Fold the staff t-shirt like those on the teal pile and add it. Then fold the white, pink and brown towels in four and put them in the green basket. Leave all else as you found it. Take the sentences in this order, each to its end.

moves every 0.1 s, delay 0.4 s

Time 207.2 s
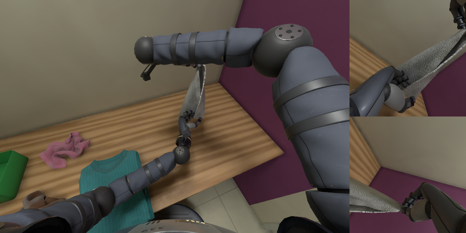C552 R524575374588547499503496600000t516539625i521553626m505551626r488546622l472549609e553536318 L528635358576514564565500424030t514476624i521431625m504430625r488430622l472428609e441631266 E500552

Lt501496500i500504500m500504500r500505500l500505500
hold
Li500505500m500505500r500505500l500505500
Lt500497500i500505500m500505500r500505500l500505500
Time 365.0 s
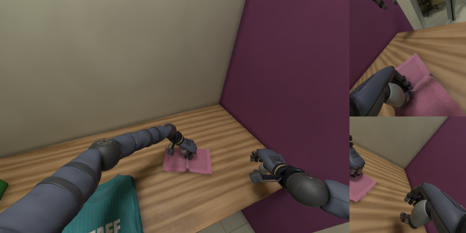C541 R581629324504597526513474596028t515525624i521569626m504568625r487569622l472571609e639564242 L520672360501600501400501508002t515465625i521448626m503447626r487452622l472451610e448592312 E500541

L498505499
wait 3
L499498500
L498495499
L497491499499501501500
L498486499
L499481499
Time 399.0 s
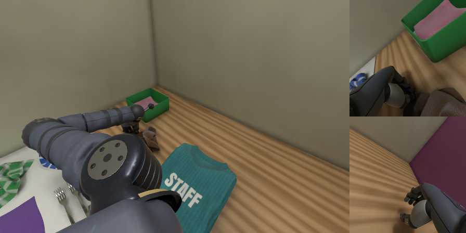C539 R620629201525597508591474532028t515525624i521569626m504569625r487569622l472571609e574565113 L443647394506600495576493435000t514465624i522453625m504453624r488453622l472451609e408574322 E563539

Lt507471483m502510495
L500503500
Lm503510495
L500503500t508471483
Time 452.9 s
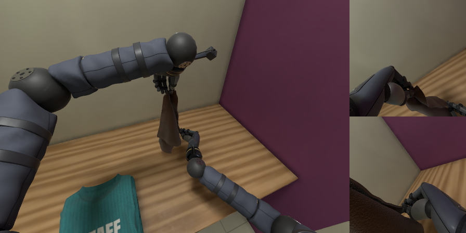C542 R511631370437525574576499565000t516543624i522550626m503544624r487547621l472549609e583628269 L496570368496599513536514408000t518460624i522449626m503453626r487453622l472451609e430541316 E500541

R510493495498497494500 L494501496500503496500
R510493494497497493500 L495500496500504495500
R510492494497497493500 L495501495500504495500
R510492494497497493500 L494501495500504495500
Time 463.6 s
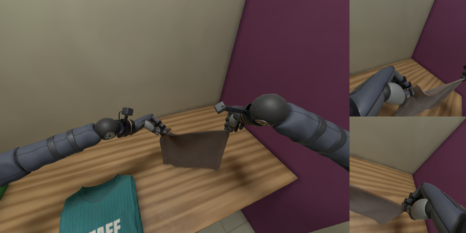C542 R553599344496600506514495599000t517545623i523552626m503545624r487547621l472549609e622577284 L490610352581558490487501401000t519460624i522449626m504454625r487453622l472451609e383583285 E500541

R501510508 L501510507
R501510509 L501511508501500502500
R501510510 L501511509
R502511511 L502511511500500502500
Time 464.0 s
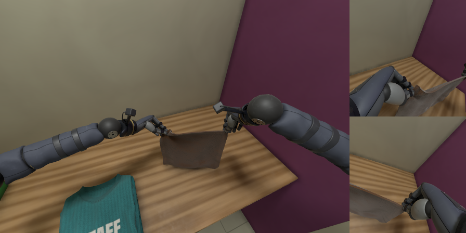C542 R553603346495600504514497599000t517545623i523552626m503545624r487547621l472549609e621578284 L490614355579561489486500401000t519460624i522449626m504454625r487453622l472451609e385584287 E500541

R502512512e499501501 L502511512500500502500
R502512512 L502511512500500502500e508499509
R502511513 L502511512500500502500
R502512513 L502510513501500502500
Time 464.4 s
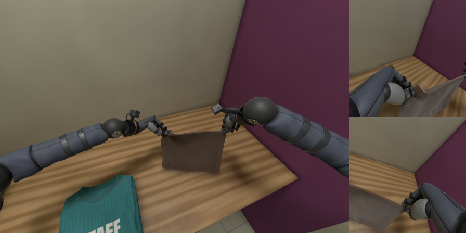C542 R553606350495600504514497599000t517545623i523552626m503545624r487547621l472549609e621580284 L491619358578562489486501401000t519460624i522449626m504454625r487453622l472451609e387585288 E500541

R502512513 L502511513501500502500
R502512513 L501511514500500502500
R502511513 L502511513500500502500
R502511512 L502511513
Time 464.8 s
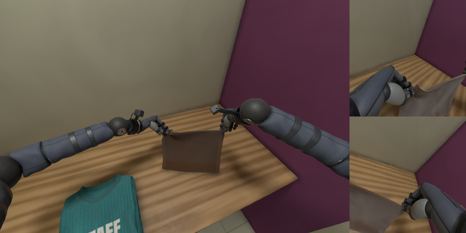C542 R554612356495600504514497599000t517545623i523552626m503545624r487547621l472549609e619581285 L492624364575565490486500401000t519460624i522449626m504454625r487453622l472451609e391585293 E500541

R502511512 L502511512500500502500
R502511512 L501511512
R502511512 L501511512501500501500
R501511511 L502511512501500501500
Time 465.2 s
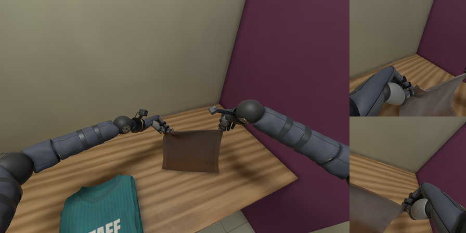C542 R555617362495600504514497599000t517545623i523552626m503545624r487547621l472549609e617583286 L492628370574567490486500401000t519460624i522449626m504454625r487453622l472451609e396587296 E500541

R501510511 L502511512500500502500
R502510511 L502510511
R502510510 L501510511500500501500
R501509510 L501509510501500501500
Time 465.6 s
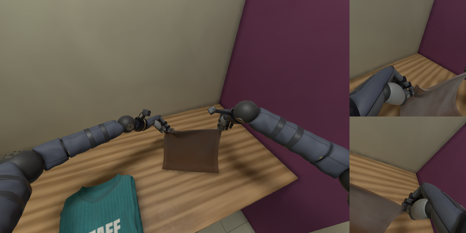C542 R556621367495600504514497599000t517545623i523552626m503545624r487547621l472549609e616585287 L493633375572568490486500401000t519460624i522449626m504454625r487453622l472451609e400588298 E500541

R501508510 L501509510
R501508509 L502509510500500501500
R501508509 L501508509500500502500
R501507508 L501507508
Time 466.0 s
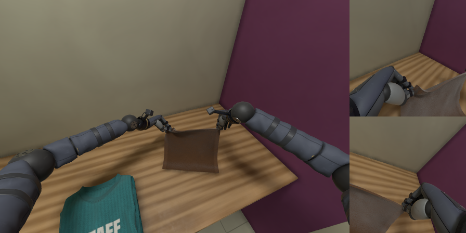C542 R557625372495600504514497599000t517545623i523552626m503545624r487547621l472549609e613587289 L494637380571570490486500401000t519460624i522449626m504454625r487453622l472451609e405590301 E500541

R502506507 L501507508
R502506507 L501507507
R501506506 L501506507500500501500
R500505506 L501505507
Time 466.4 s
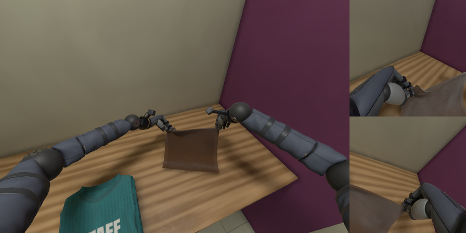C542 R557629376495600504514497599000t517545623i523552626m503545624r487547621l472549609e611588290 L494641384570571490486500401000t519460624i522449626m504454625r487453622l472451609e409592302 E500541

R500504505 L501504505
L500503503
hold
hold
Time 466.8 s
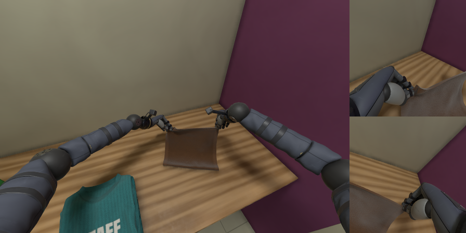C542 R558631378495600504514497599000t517545623i523552626m503545624r487547621l472549609e610588291 L495643387569572490486500401000t519460624i522449626m504454625r487453622l472451609e413593303 E500541

hold
R501501500
hold
hold
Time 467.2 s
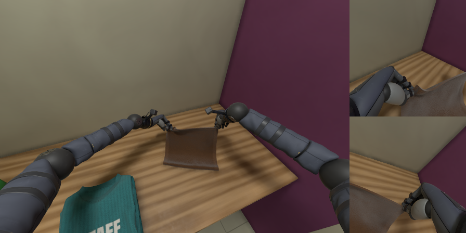C542 R558631379495600504514497599000t517545623i523552626m503545624r487547621l472549609e610589291 L495644388569572490486500401000t519460624i522449626m504454625r487453622l472451609e415594304 E500541

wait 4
R500500502 L500500502500500501500
R500500505 L501500505501499501500
R501500508 L501500507501499501500
R501500509 L501500509500499502500
R501500511e496495506 L502499510500499502500
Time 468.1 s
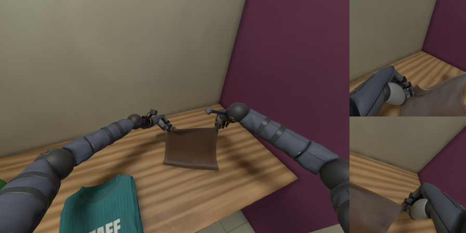C542 R558631379495600504514497599000t517545623i523552626m503545624r487547621l472549609e610589291 L495644388569572490486500401000t519460624i522449626m504454625r487453622l472451609e415594304 E500541

R502500512 L502499511501499502500
R502500512 L501500512501499503500
R502500512 L502499512501499503500
R502499513 L502499513501499502500
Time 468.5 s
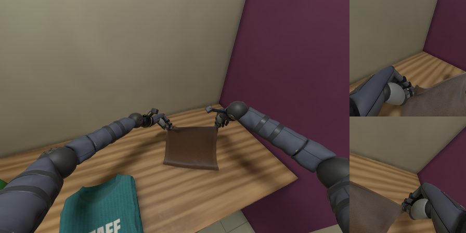C542 R558631383495600504514497599000t517545623i523552626m503545624r487547621l472549609e608588293 L496643392568573492487500401000t519460624i522449626m504454625r487453622l472451609e418593306 E500541

R502500513 L502499513501498502500
R502500512 L502500512501498502500
R501500511 L502499511501499502500
R502500510 L501499510501499502500
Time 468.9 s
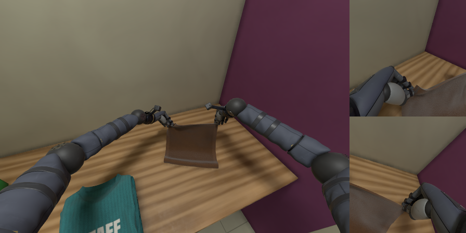C542 R559631388495600504514497599000t517545623i523552626m503545624r487547621l472549609e605587296 L496643397565576494489501401000t519460624i522449626m504454625r487453622l472451609e424592308 E500541

R502500509501499499500 L501499509501499502500
R501500508 L501500508501499502500
R501500507500500500500 L501500506
L501501503
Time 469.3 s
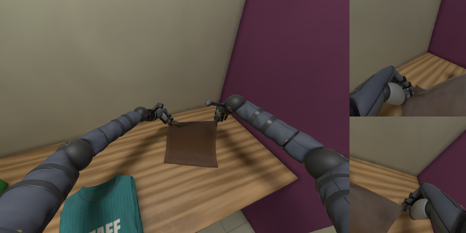C542 R560631393495600504514497599000t517545623i523552626m503545624r487547621l472549609e602587299 L497643402563578496491502400000t519460624i522449626m504453625r487453622l472451609e429590310 E500541

L500501501
hold
hold
hold
